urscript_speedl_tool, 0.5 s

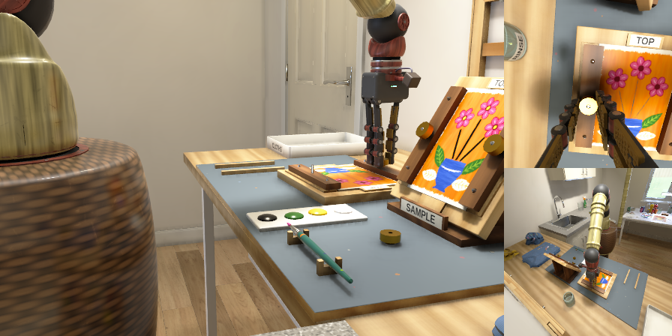R 282 196 1030, 1 100 0, -90 1 -44, 27. Base. Camera 270, 0 21 98, 100 1 0

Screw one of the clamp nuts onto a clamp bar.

speedl(in_tool([0.001, 0.002, 0.001, -0.01, -0.02, 2.09]), a=5)
rq_move(255)
set_base([0.000, 0.000, 0.000])
